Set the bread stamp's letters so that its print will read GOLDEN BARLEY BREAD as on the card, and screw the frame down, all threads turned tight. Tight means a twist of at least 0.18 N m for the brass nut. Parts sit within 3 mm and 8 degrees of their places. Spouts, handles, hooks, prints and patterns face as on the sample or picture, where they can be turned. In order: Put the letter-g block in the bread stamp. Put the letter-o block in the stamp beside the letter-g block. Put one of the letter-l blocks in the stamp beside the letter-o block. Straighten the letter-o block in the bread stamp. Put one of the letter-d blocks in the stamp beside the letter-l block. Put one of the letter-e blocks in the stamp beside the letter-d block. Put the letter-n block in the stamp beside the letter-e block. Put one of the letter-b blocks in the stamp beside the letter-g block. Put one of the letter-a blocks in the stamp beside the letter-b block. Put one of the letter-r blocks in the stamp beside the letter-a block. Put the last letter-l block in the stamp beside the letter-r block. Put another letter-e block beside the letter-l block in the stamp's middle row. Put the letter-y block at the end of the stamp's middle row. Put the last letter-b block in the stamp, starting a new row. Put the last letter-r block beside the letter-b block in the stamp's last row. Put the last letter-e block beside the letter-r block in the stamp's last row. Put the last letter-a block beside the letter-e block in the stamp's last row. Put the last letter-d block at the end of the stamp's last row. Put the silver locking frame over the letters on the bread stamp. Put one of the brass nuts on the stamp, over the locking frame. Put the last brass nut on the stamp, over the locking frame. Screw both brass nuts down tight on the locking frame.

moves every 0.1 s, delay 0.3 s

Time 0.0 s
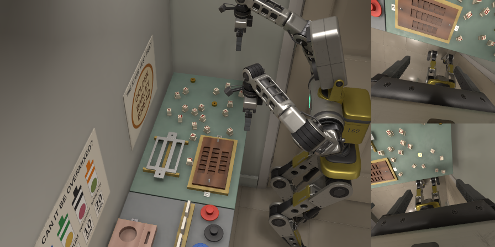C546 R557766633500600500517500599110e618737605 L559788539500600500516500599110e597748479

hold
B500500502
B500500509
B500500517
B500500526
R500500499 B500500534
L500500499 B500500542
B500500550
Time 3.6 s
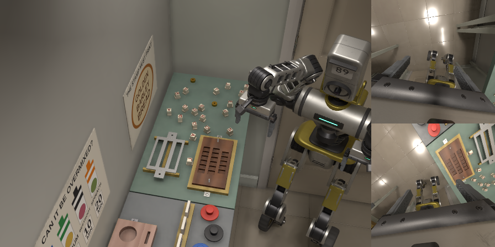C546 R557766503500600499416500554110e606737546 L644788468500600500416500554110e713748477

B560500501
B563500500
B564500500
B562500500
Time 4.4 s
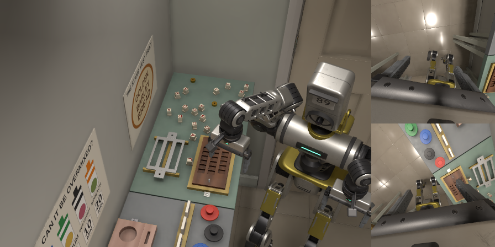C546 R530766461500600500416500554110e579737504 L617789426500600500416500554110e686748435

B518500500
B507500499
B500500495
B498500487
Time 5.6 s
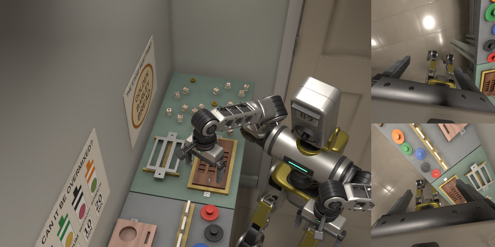C546 R512766463500600500425500566110e568737501 L593788414500600500425500566110e661748413

B500500425
B500500422
B500500420
B500500420
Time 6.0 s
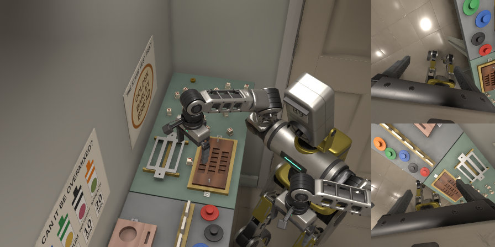C546 R504766486500600500441500580110e567737512 L573788422500600500441500580110e639748406

B500500420
B500500421
B500500423
B500500426
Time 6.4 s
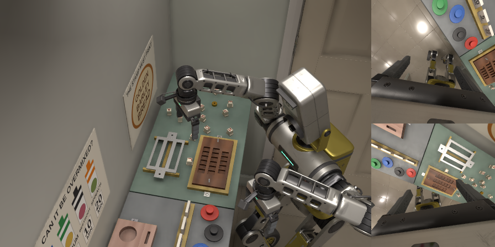C546 R501766514500600500462500593110e568737524 L552789435500600500462500592110e612748404

B500500430
B500500435
B500500441
B500500448
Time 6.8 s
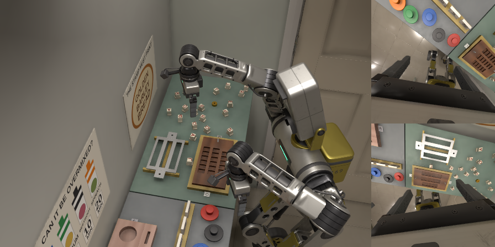C546 R505766541500600500485500599110e572737535 L536788453500600500484500599110e588748408

B500500456
R500500499 B500500464
B500500472
L500500499 B500500480
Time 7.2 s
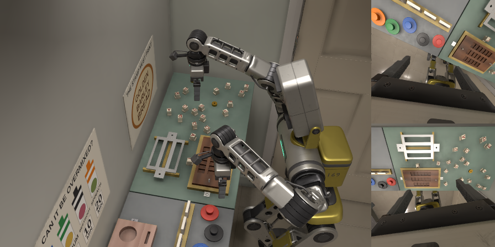C546 R512766561500600500502500600110e577737542 L527788468500600500502500600110e572748415

B500500489
R500500499 L501500499
hold
hold
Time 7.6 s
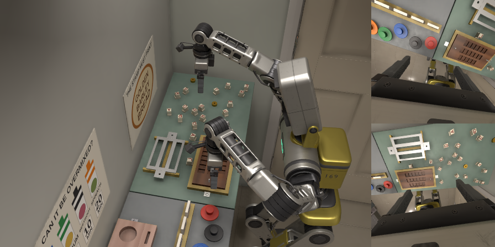C546 R516766569500600500510500600110e579737545 L524788475500600500510500600110e565748418

hold
hold
hold
R498499502499501501500
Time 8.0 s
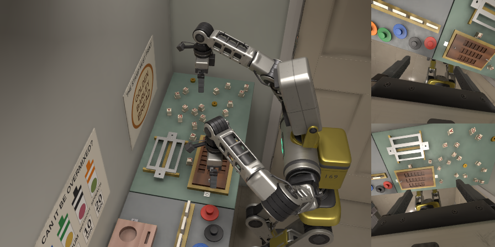C546 R516766568500600500510500600110e579737544 L524788475500600500510500600110e566748417

R495496506498501503500
R491494511496502505500e494500507
R487492515494504507500e490502510
R484489520494505509500e489502514
R482487525494505510500e488502517
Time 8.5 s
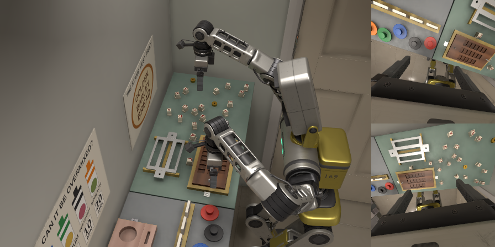C546 R514765571495600497512504599110e577737546 L524788475500600500510500600110e566748417

R480485530494505512500e486502519
R479484535494506513500e485504521
R479484539496506514500e484506523
R479485542498506514500e484507524
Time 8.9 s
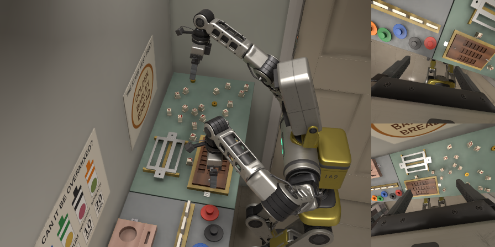C546 R506759582480597489518515597110e572738554 L524788475500600500510500600110e566748417

R481486543500506513500e484509525
R482488543502505512500e484510525
R483490541503504511500e485512525
R485493538505503509500e486513524
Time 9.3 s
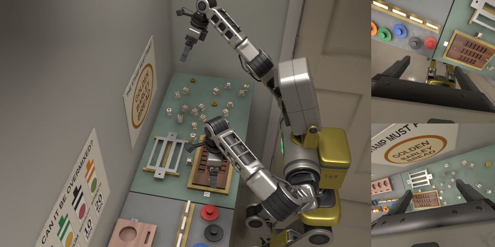C546 R498752600459591488523522595110e565741565 L524788475500600500510500600110e566748417

R487497535506503507500e487514522
R487501531507502505500e489514521
R488504527507500503500e490513520
R489507523506500501500e492513518
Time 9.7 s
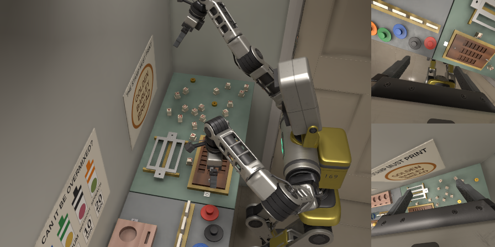C546 R492749617447585497525519595110e559747577 L524789475500600500510500600110e566748417

R491509519505500500500e493512515
R492510515505499500500e494511512
R494509511504499499500e496509509
R495507508503499499500e497506507
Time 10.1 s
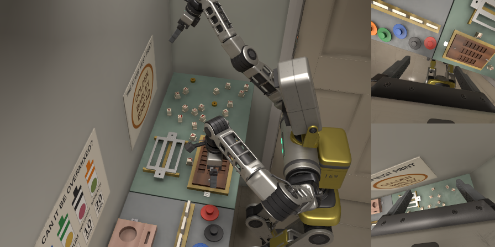C546 R487752628446584505525510596110e556752585 L524788475500600500510500600110e566748417

R497505505e498504505
R499503502
hold
hold
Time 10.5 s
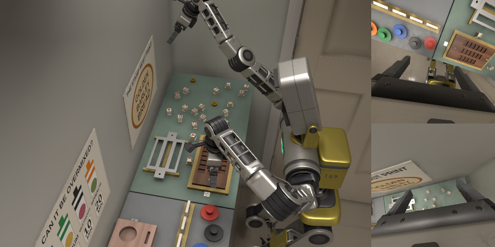C546 R485755632447584508523505597110e554755589 L524789475500600500510500600110e566748417

hold
R500500501
R501499503500501500500
R502498507500502501500
R503498510499502503500
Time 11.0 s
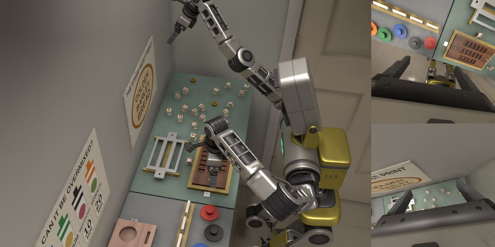C546 R485756632447584508523505597110e554755588 L524788475500600500510500600110e566748417

R504497513498503504500e499503505
R505496515498504504500e499504508
R507495518499505504500e500504509
R508492520499505506500e500504509
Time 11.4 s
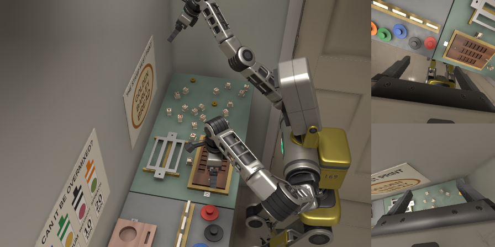C546 R487755636444582509526507596110e555756590 L524788475500600500510500600110e566748417

R509490521499505507500e500505510
R510489523500505508500e500505510
R511486523501506508500e501506511
R512483522502506509500e501507512
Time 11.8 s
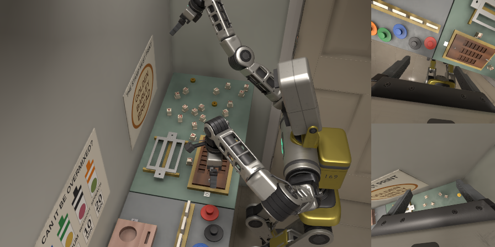C546 R490751644438578512533511594110e555758594 L524788475500600500510500600110e566748417

R513481520503504509500e501508512
R513479518505503509500e502508513
R513477515507503509500e501509513
R511477510508502509500e501511513
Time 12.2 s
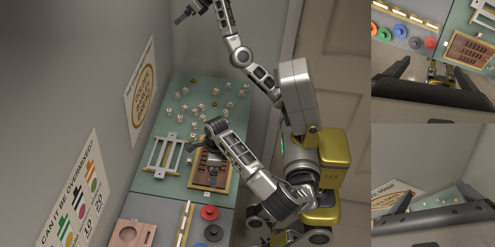C546 R496744654430568520539513591110e555760599 L524788475500600500510500600110e566748417

R509476504510500508500e502511514
R507477498512498506500e503511514
R503480491513496505500e502511514
R499485484514494503500e502512514
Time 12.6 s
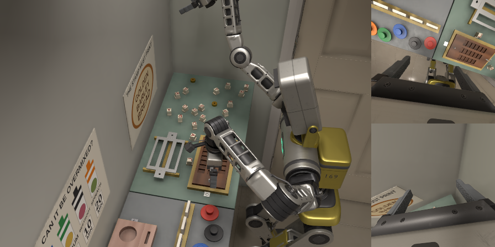C546 R501734658423556530540506591110e556765605 L524789475500600500510500600110e566748417

R494491478515492500500e504512515
R490498473515491497500e505512515
R487507469514489494500e505512514
R484518466513488491500e505512514
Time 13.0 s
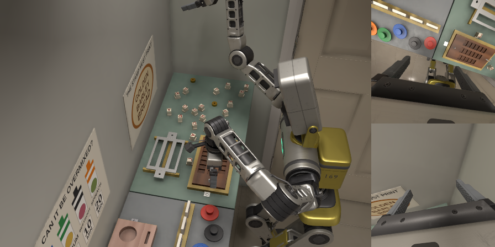C546 R501727652418546535532487594110e558770612 L524789475500600500510500600110e566748417

R482528464512487488500e507514514
R481539463511486486500e505512513
R483548465509485484500e506513513
R487556467508486481500e507513512
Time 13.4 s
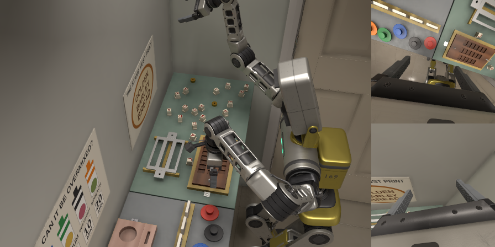C546 R494734637419550531513465593110e560775618 L524788475500600500510500600110e566748417

R492562470506486479500e507512511
R497566472503487478500e508512511
R503568476502488478500e508511511
R509568479501489478500e509511511
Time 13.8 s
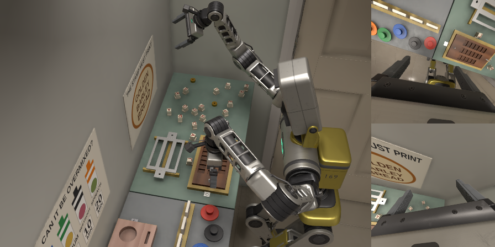C546 R488758623431569522482454587110e563781623 L524789475500600500510500600110e566748417

R514566482499490478500e507510509
R518562485498492478500e506508507
R521556488497493479500e505508506
R522550490497494481500e506507506
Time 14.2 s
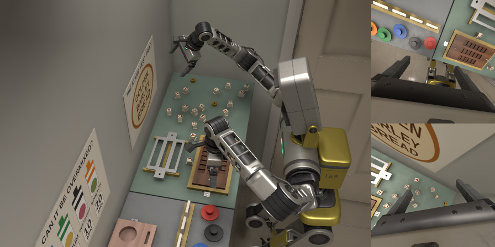C546 R491788613454588513454464581110e567786627 L524788475500600500510500600110e566748417

R523544491497496483500e505505505
R522536492497497485500e506505505
R520530494497497486500e505505504
R517524496497498489500e503505503
